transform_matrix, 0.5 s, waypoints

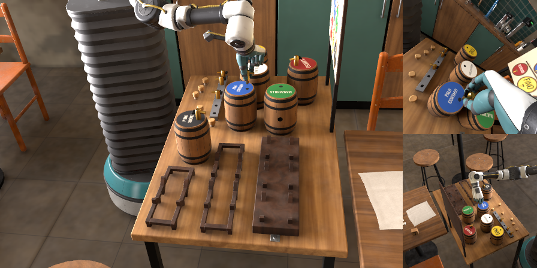R 419 -559 204, -1 0 -100, 43 90 0, 8, tips 15 35 124, 23 58 126, 6 58 125, -10 43 56, -22 42 51. Base. Camera 235 -1785 918, 1 80 -60, 99 -8 -10
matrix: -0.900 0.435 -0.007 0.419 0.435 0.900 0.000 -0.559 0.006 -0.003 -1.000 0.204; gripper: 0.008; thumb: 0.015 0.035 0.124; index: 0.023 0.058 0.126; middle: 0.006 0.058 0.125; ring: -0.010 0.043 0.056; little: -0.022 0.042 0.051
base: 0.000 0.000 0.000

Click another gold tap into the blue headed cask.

matrix: -0.895 0.447 -0.004 0.415 0.447 0.895 -0.004 -0.558 0.002 -0.005 -1.000 0.193; gripper: 0.000; thumb: 0.017 0.051 0.118; index: 0.021 0.049 0.122; middle: 0.006 0.051 0.122; little: -0.021 0.042 0.051
